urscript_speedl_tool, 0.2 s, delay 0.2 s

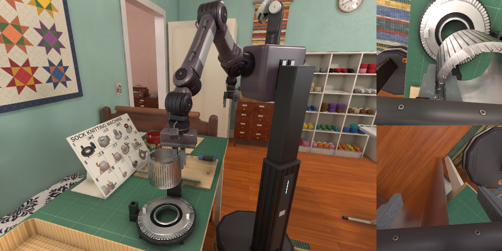R 333 343 1496, 0 100 0, 52 0 -86, 110. L -29 325 565, 0 100 1, -98 0 19, 9. Base. Camera 560, 0 32 95, 100 0 0

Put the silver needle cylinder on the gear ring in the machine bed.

speedl(in_tool([0.000, -0.004, 0.002, 0.00, 0.00, 0.00]), a=5) # right
rq_move(0) # right
speedl(in_tool([0.011, -0.005, 0.190, 0.00, 0.00, 0.00]), a=5) # left
rq_move(255) # left
set_base([0.000, 0.000, 0.00])
